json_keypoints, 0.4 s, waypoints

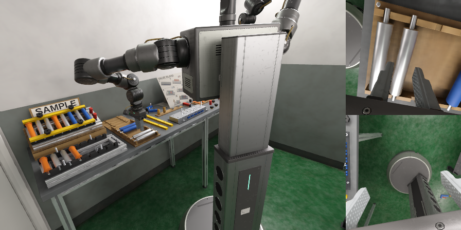R 317 -283 423, 0 0 -100, -62 -78 0, 110. L 320 401 70, 0 0 -100, 88 48 0, 30. Base. Camera -653 419 525, 90 -21 -38, -26 -96 -7
{"right": {"points": [316.7, -283.2, 542.7, 357.1, -232.1, 422.8, 276.5, -334.1, 422.6]}, "left": {"points": [320.1, 400.7, 190.2, 341.9, 412.6, 70.2, 298.1, 388.6, 70.2]}, "base": [0.0, 0.0, 0.000]}

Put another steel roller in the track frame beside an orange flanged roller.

{"right": {"points": [316.7, -283.2, 542.7, 357.0, -232.1, 422.7, 276.4, -334.1, 422.6]}, "left": {"points": [314.5, 409.3, 151.6, 336.5, 421.1, 31.6, 292.7, 397.2, 31.6]}}
